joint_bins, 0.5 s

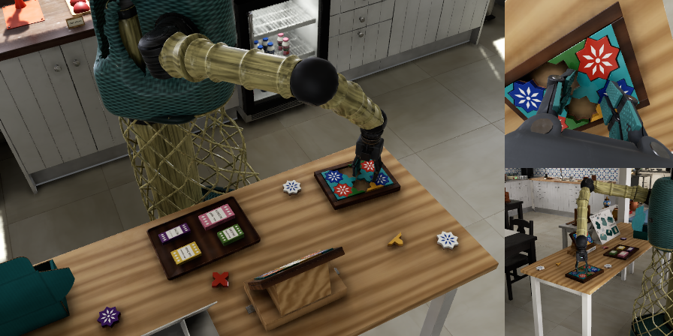R joints 104 22 40 103 -85 -44 -8, 684 -85 825, 0 0 -100, 99 -16 0, 56. Torso joints 765. Base. Camera 757 -1415 2134, -25 67 -70, 95 29 -6

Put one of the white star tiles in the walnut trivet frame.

133 139 133 117 144 118 116 182 127 128 128 128
